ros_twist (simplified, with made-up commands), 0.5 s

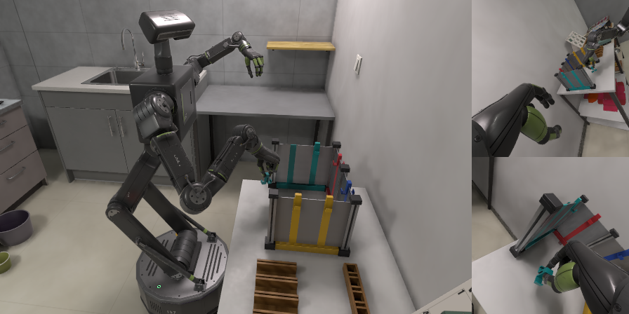R 432 -97 129, -1 0 -100, 94 34 -1, 0, tips 15 35 124, 16 56 126, 7 44 66, -10 40 59, -21 40 53. L 341 425 387, 22 -26 -94, -60 72 -35, 44, tips 15 -17 124, 23 -76 125, 6 -76 125, -10 -40 66, -21 -39 60. Base. Camera 427 -1115 793, -10 86 -50, 99 12 0

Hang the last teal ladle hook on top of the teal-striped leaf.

right_twist: {linear: {x: 0.075, y: 0.052, z: 0.130}, angular: {x: 0.00, y: 0.01, z: 0.72}}
right_gripper: {position: 0.000}
right_thumb: {thumb_x: 0.000, thumb_y: 0.000, thumb_z: 0.000}
right_index: {index_x: 0.000, index_y: 0.000, index_z: 0.000}
right_middle: {middle_x: 0.000, middle_y: 0.002, middle_z: -0.004}
right_ring: {ring_x: -0.002, ring_y: 0.002, ring_z: -0.001}
right_little: {little_x: -0.001, little_y: 0.002, little_z: -0.002}
left_twist: {linear: {x: 0.001, y: 0.000, z: 0.000}, angular: {x: 0.00, y: 0.00, z: 0.00}}
left_gripper: {position: 0.045}
left_thumb: {thumb_x: 0.000, thumb_y: 0.000, thumb_z: 0.000}
left_index: {index_x: 0.000, index_y: 0.000, index_z: 0.000}
left_middle: {middle_x: 0.000, middle_y: 0.000, middle_z: 0.000}
left_ring: {ring_x: 0.000, ring_y: 0.000, ring_z: 0.000}
left_little: {little_x: 0.000, little_y: 0.000, little_z: 0.000}
cmd_vel: {linear: {x: 0.000, y: 0.000}, angular: {z: 0.000}}
